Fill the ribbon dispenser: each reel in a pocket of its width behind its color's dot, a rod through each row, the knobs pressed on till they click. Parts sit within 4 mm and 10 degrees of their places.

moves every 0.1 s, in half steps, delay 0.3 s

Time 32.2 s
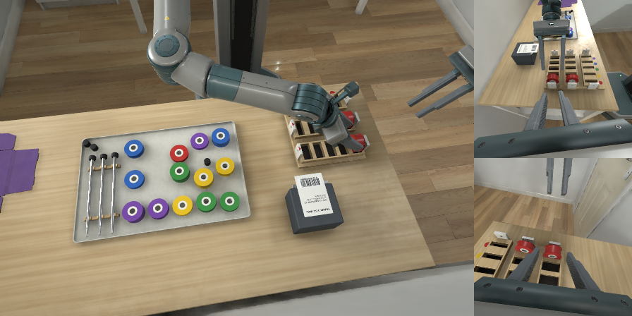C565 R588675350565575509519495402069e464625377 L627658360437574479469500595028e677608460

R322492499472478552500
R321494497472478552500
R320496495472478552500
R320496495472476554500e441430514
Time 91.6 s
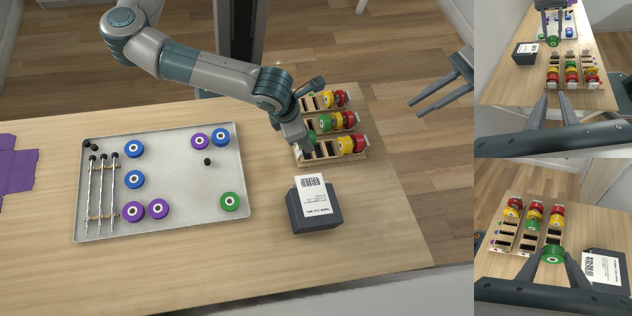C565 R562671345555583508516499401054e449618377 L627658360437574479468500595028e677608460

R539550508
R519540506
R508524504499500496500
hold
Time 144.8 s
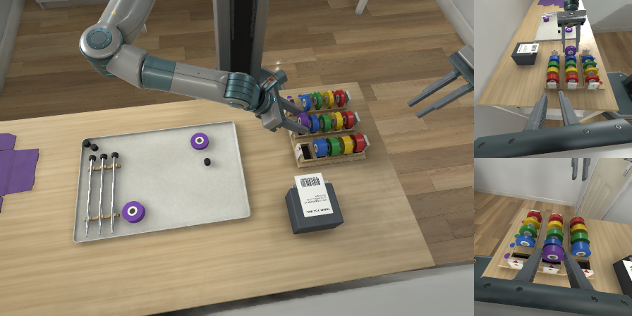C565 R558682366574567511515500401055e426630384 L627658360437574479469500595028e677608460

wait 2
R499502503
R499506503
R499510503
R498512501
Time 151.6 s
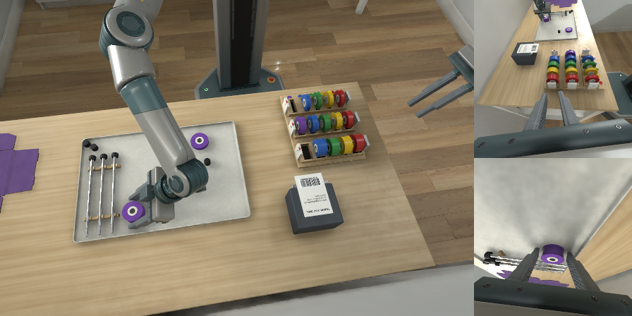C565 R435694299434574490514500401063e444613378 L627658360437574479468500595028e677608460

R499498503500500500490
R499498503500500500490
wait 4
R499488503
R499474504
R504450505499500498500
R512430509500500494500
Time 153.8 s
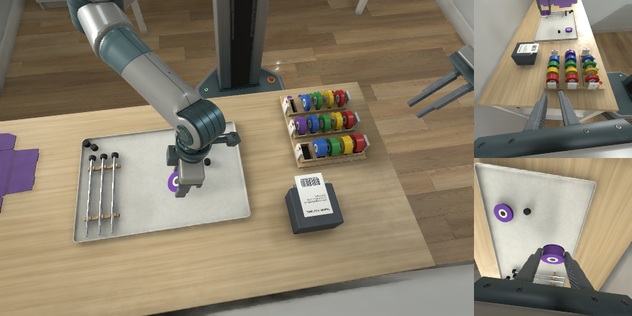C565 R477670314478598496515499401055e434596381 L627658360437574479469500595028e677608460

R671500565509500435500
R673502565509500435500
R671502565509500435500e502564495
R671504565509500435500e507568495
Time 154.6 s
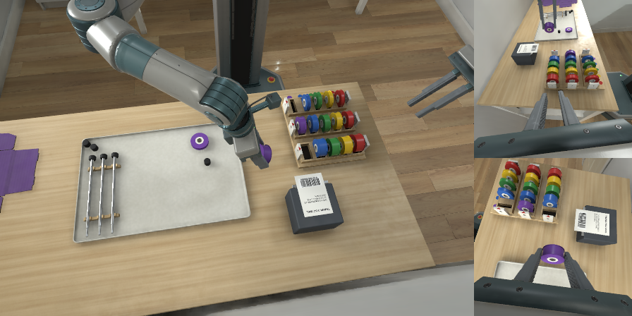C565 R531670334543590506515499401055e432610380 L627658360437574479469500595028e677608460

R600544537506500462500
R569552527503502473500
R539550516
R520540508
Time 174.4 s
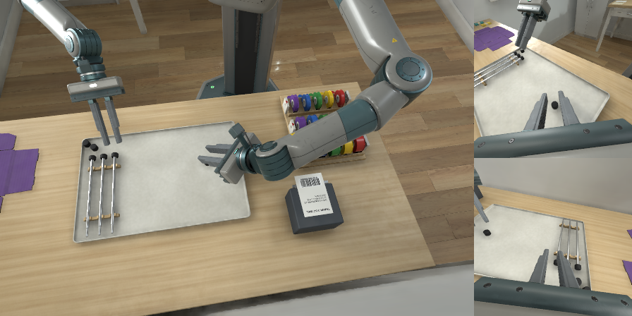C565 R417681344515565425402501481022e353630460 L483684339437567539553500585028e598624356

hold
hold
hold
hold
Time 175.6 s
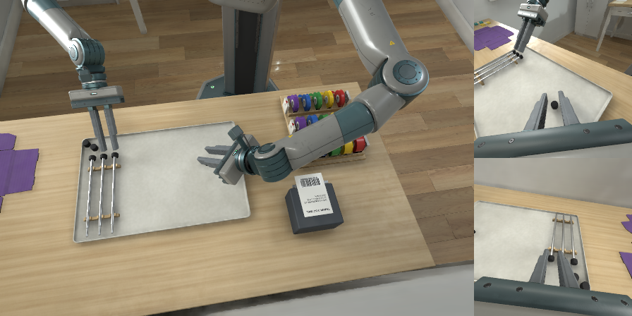C565 R415685343512564424401501485022e354634461 L483686339437567539552500585028e598625357

hold
L502500502
L502506502
L502516500
L502530500498502500500
L502540500
L502540502
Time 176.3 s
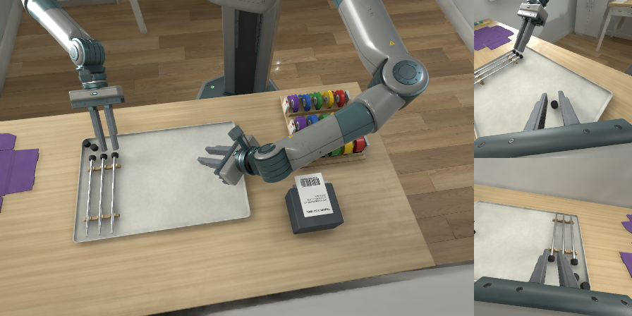C565 R415685343512564424401501485022e354634461 L483687339437567539553500585028e598626357

L502532502500500500500
L502518502
hold
hold
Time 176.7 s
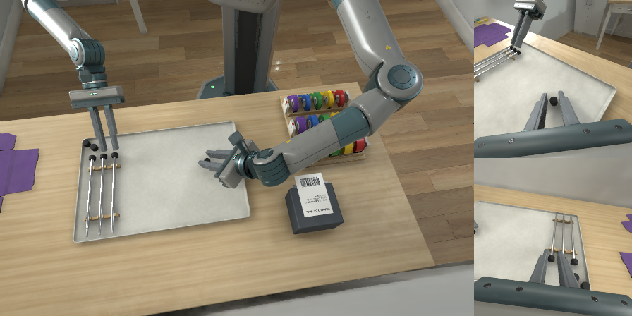C565 R415685343512564424401501485022e354634461 L483693339437567539553500585028e597629357

hold
L502500500500500500472
hold
hold
L502498502
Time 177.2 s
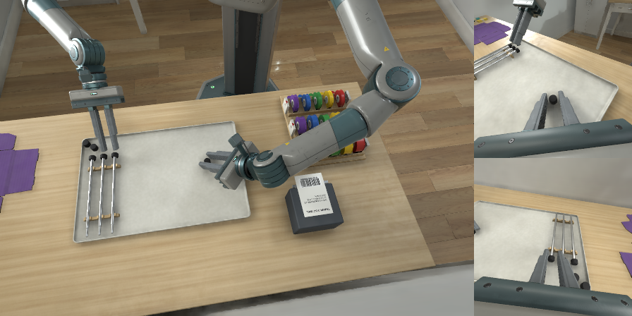C565 R415685343512564424401501485022e354634461 L483694339437567539553500585028e596630357

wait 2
R504500501500502502500
R506502501
R508504499
R506508499
R504510501
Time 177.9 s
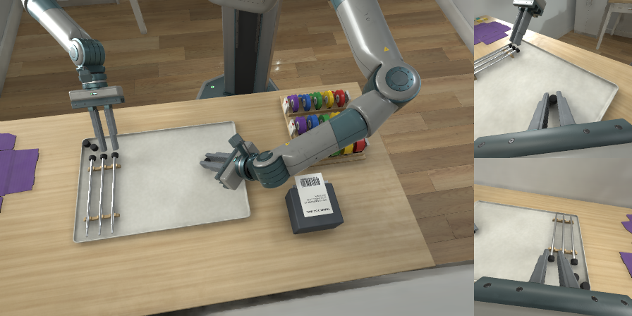C565 R415686343511564424401500485022e354634460 L483694339437567539553500585019e596630357

R502512500
R502514502
R502514502
R502514502
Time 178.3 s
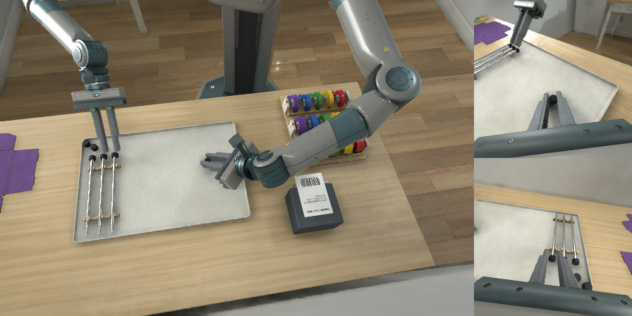C565 R415687342511564424401500486022e355635460 L483694339437567539553500585019e596630357

R502514502
R502514500
R502514502
R502514502e503504494
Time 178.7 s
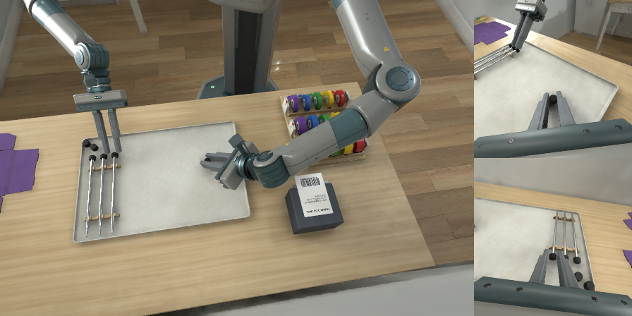C565 R416690343511564424401500486022e355637460 L483694339437567539553500585019e596630357

R502514502
R502512502
R502512502
R502514502
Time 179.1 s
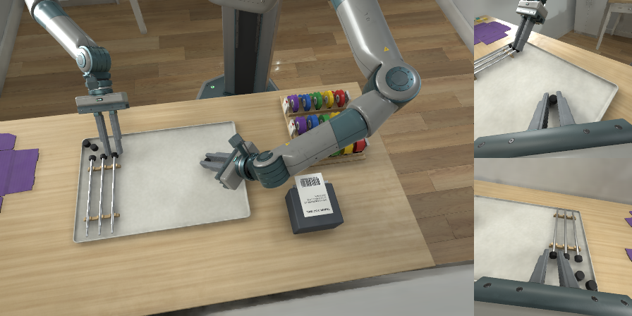C565 R416692343511564424401500486022e355638460 L483694339437567539553500585019e596630357

hold
R502498502
R500498502
hold
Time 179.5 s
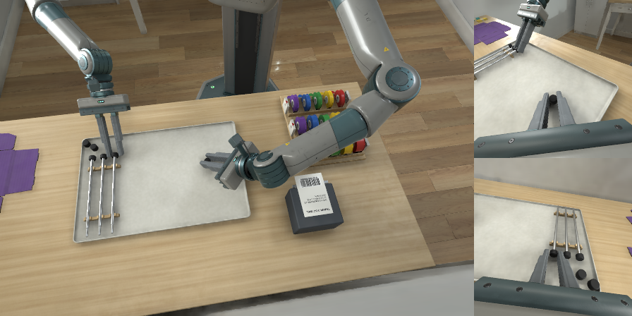C565 R416694343511564424401500486022e356639460 L483694339437567539553500585019e596630357

hold
hold
hold
R502498502500500500478
hold
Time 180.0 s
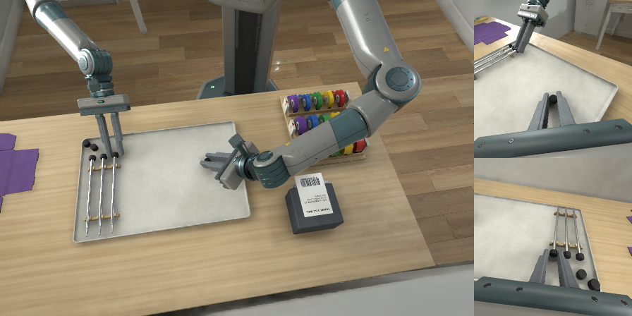C565 R416694343511564424401500486022e356639460 L483694339437567539553500585019e596630357

R500498502500502500500
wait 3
L502488502
L502476502
L504454503502500500500
L507434505504498501500
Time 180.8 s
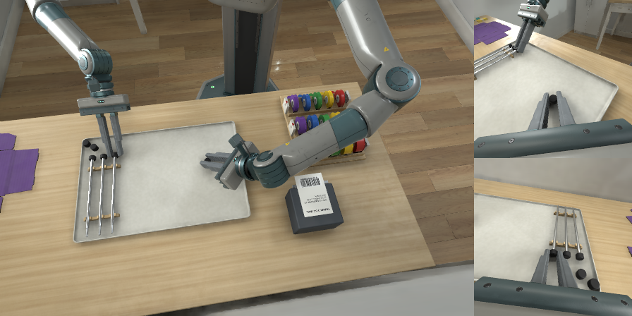C565 R416694343511564424401500486018e356639460 L483694339437567539553500585019e597630357

L518420511514494500500
R502496500 L533414520524488500500
R502490500 L550416530539480498500
R502478500 L565418537551476498500
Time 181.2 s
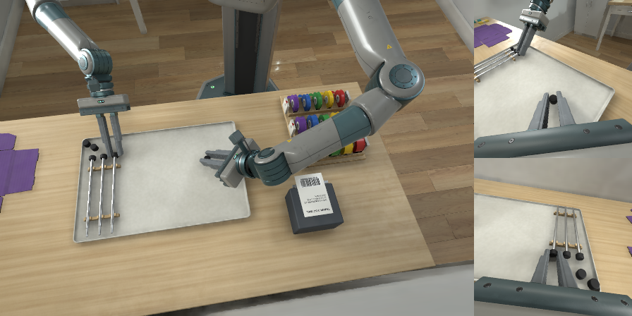C565 R416694343511564424401500486018e356639460 L484687339437566540552499585019e599626357

R504458503500500502500 L574422542559472499500e580492531
R507438505500496502500 L580426543561470498500
R522426512500488502500 L582436544561470496500
R541420521500478500500 L582446544562470494500
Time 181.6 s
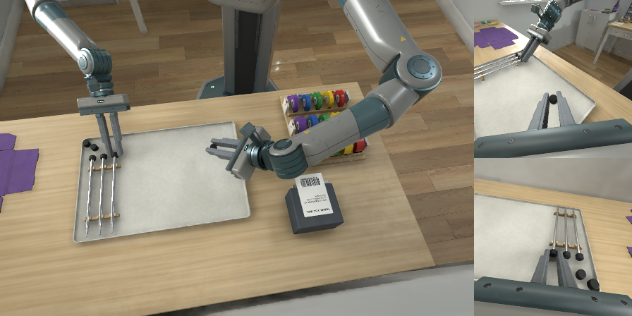C565 R416693343511565424401500486018e355637460 L491674344433558545543481588019e610623360

R566424533502462500500 L582462544562468492500
R586428544502450502500e488438500 L582474542560468490500
R601434553502440502500 L584484542561468488500
R608442556502436502500 L584488542561468486500
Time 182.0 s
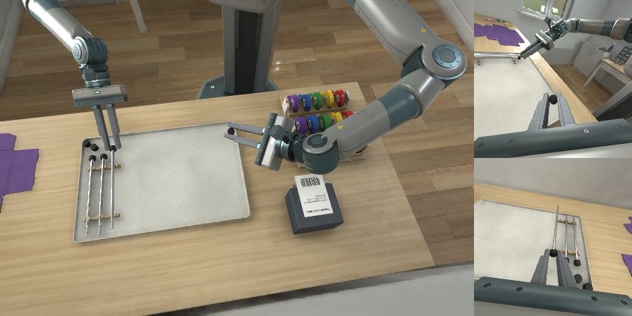C565 R418683344514565425402499481018e354633460 L503665349426546550529455584019e621622366

R612452561504434503500 L585488540561468486500
R614462561504434503500 L585488540559468485500e576486567
R613476563504434503500 L585490540559468485500
R611486563502434500500 L585490540559468485500
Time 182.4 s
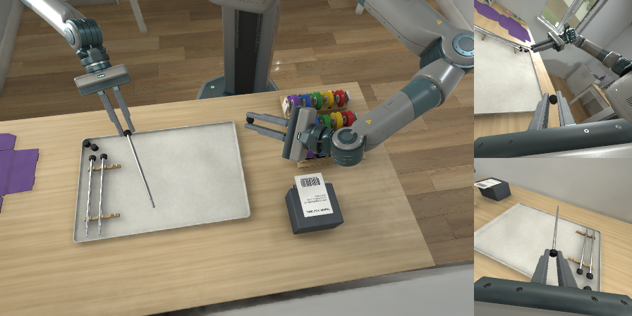C565 R435672352536566434413498450018e353622459 L517662357419532548509424565019e638623379

R609498564504434501500 L585492540559470485500
R609506566504434503500e526500439 L583492538559470485500
R607508566504434503500e531504432 L583494536559468483500
R607508568502434502500e538508425 L581494535558466481500
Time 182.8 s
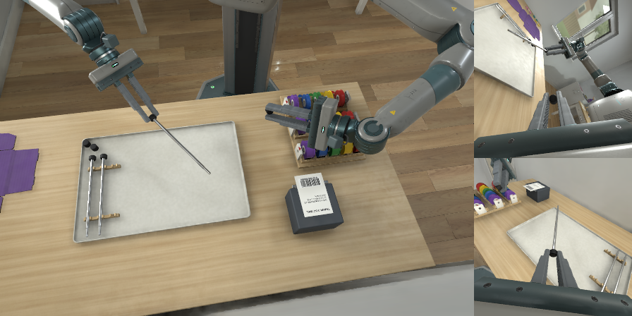C565 R450668361553568449433497426018e354618455 L529661362414525543494409541019e648620388

R605506568502434502500 L581498535556464479500
R599508567502436502500 L579500535554464478500
R588516559504442503500 L580502533552464476500
R571530550504452501500 L579506535553464474500
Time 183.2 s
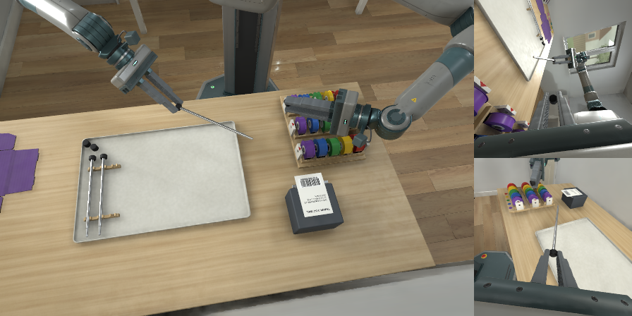C565 R467670371566570473464498407018e358618445 L542660367408520535481402508019e659617403

R549546534502466500500 L579506535551464474500
R529556523500480500500 L579506535551464474500
R512552512 L579506535551464474500
R503542507 L579506535551462474500
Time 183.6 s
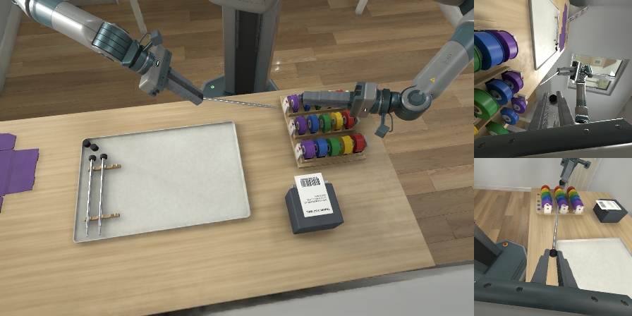C565 R483673381570571499498500400018e367623432 L557661373405525521470409470019e670612425

R501524504 L581508535551462474500
L581508535553462474500e513464597
R500502502500500500500 L583510536553462474500
L581512535551462474500
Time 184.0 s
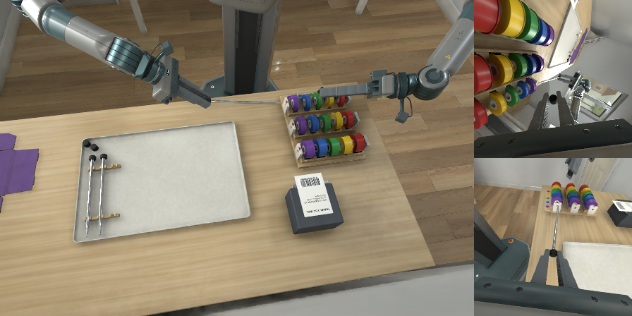C565 R485680383570571503504500400018e369627430 L568662378406532511467424444019e673608438

L581518535549462471500
L581524535547460471500
L581530535545458471500
L581536535544456469500
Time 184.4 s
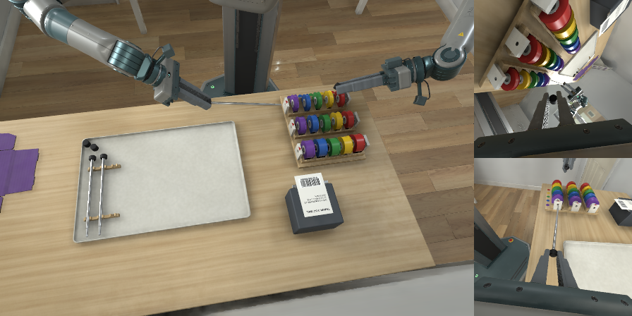C565 R485682383570571503504500400018e369628430 L581664383410544502473448419019e675602454

L581540535542454468500e483428542
L580544533540456468500e483428532
L572552532535460471500e484438514
L558560528530468477500e489454494
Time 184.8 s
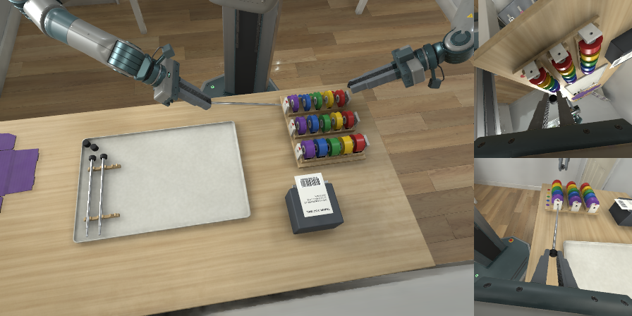C565 R485682383570571503504500400018e369628430 L596669389420559494490478403019e673588466

L540570519521478483500e497482479
L524574512512486490500
L513564508
L505548505
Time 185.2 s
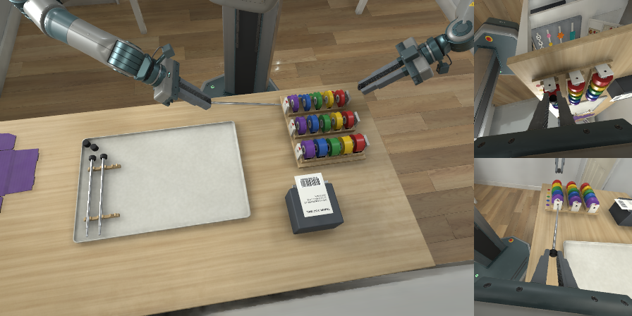C565 R485682383570571503504500400018e369628430 L607678394431572491510497401019e671581467

L501528504
L500512502500500498500
hold
hold
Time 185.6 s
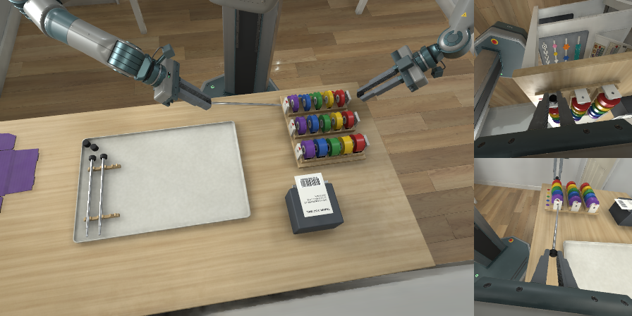C565 R485682383570571503504500400018e369628430 L609687394433574491514500401019e672583464

hold
hold
hold
L497498504
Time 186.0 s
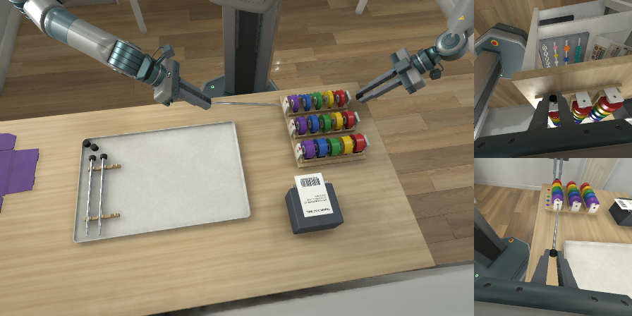C565 R485682383570571503504500400018e369628430 L609689394434574491514500401019e672583463

R497498504
hold
L497498504
R498500502
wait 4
R500496502500498498500
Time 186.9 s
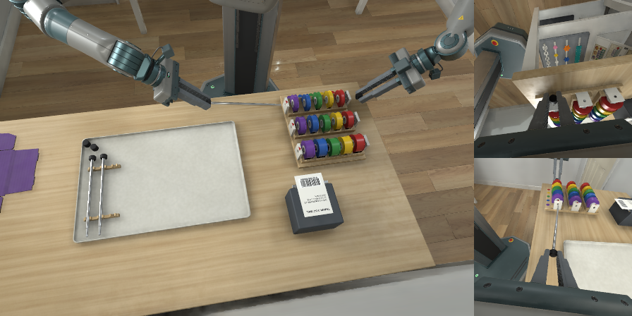C565 R485682383570571503504500400018e369628431 L609689395434574491514500401019e672583463

R502494500501498496500
R506496501
R510498502
R512498504
R514498504
R514500504
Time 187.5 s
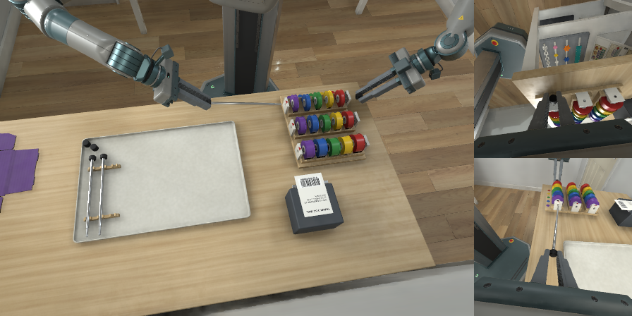C565 R486682382571570504505500400018e369629430 L609689395434574491514500401019e672583463

R514500502500500498500
R514500502e508496489
R500498502500500500500e500498498
Re500502500
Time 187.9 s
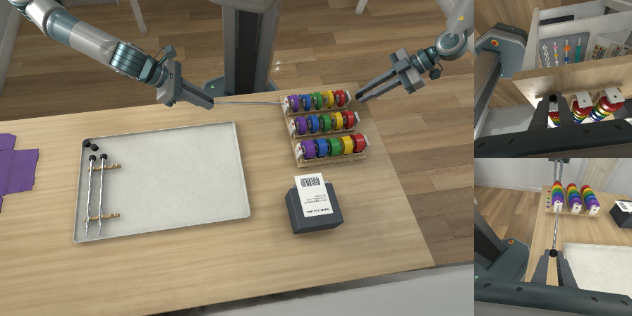C565 R488682383571570504505500400018e370629429 L609689395434574491514500401019e672583463

hold
hold
hold
hold
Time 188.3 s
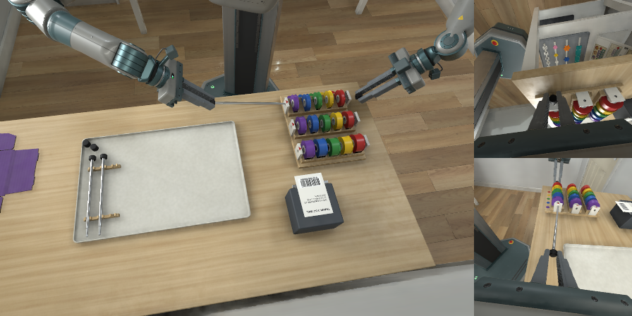C565 R488682383571570504505500400018e370629429 L609689395434574491514500401019e672583463

R498498502
R496496501498500498500
R493496503
R489494504
R487494504
R487494504
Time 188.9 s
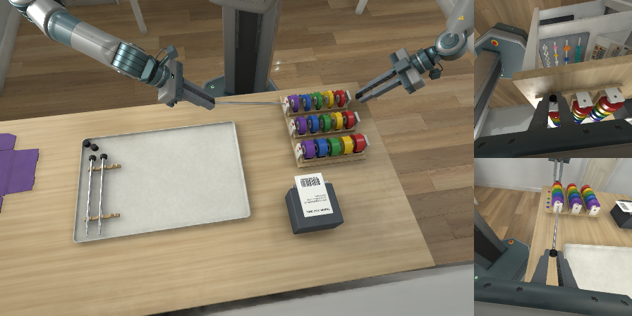C565 R488682383571570504505500400018e370630429 L609689395434574491514500401019e672583463

R489494502
hold
hold
hold
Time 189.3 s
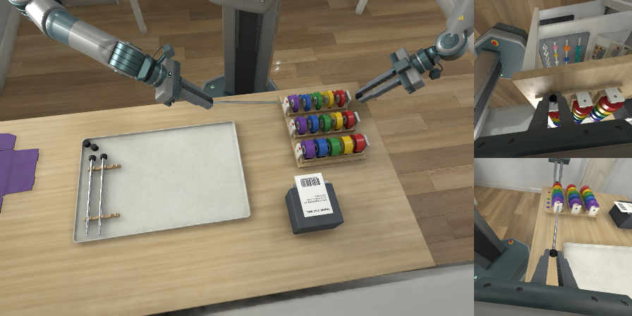C565 R486681383572570503505500400018e369630431 L609689395434574491514500401019e672583463

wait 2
R502500502
R506500503500502500500
R510500504
R512500504
R514500504500500500500
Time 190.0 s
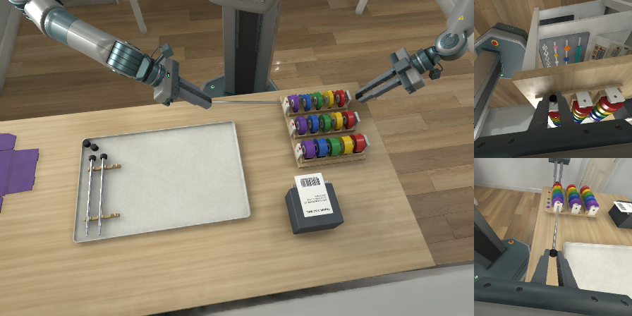C565 R486681383572570503505500400018e369629431 L609689395434574491514500401019e672583463

R514500502
R514500502
R514500500
R499498504
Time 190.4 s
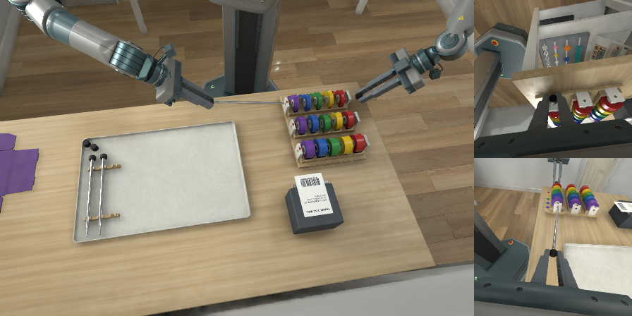C565 R488681383572570503504500400018e370630430 L609689395434574491514500401019e672583463

hold
hold
hold
hold
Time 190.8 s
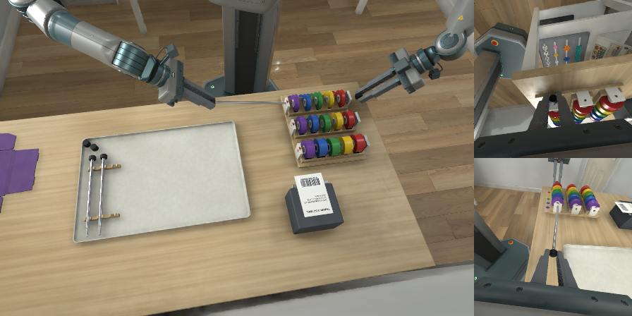C565 R489682383571570503505500400018e370630429 L609689395434574491514500401019e672583463

hold
R496498501
R494498501
R489500502
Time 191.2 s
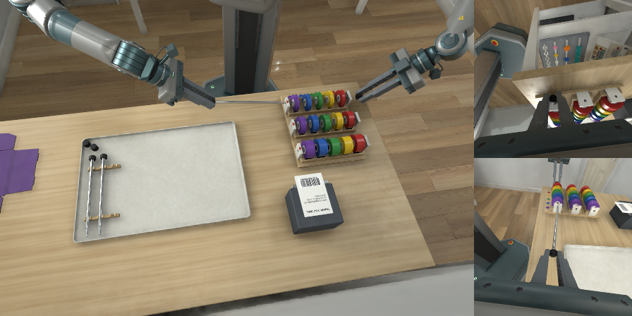C565 R488682383572570503505500400018e370630429 L609689395434574491514500401019e672583463

R485502504
R485504504
hold
R493502503
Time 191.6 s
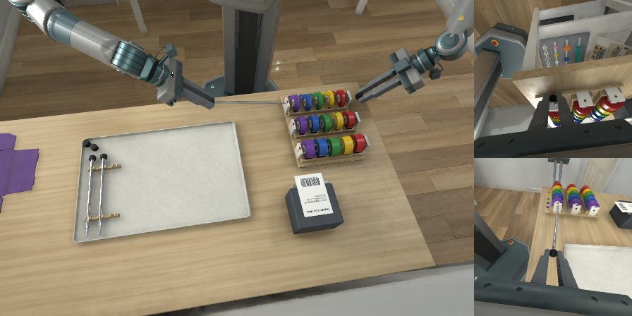C565 R487682383571570503505500400018e369630430 L609689395434574491514500401019e672583463

hold
hold
hold
hold
